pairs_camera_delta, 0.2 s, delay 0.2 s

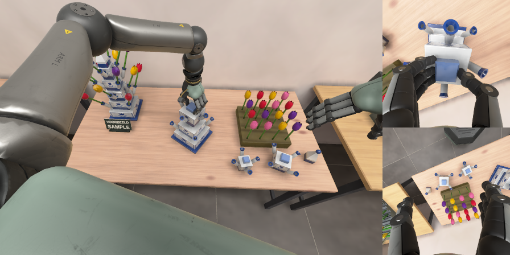R 398 -2 440, 0 57 82, -95 -27 19, 126, tips 0 -75 145, 23 74 147, 0 74 147, -23 74 147. L 6 -99 766, 0 56 83, -80 -50 33, 38, tips 0 28 144, 23 -27 147, 0 -27 147, -23 -27 147. Base. Head 19 55. Camera 829, 0 -56 -83

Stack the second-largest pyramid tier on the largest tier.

R: position x=+0 y=+0 z=+0 rotation rx=+0.1 ry=+0.0 rz=+0.0 | L: position x=-1 y=+8 z=+8 rotation rx=-1.0 ry=+0.1 rz=-0.7 grip=-15 thumb thumb_x=+0 thumb_y=-23 thumb_z=-8 index index_x=+0 index_y=+13 index_z=-3 middle middle_x=+0 middle_y=+13 middle_z=-3 ring ring_x=+0 ring_y=+13 ring_z=-3
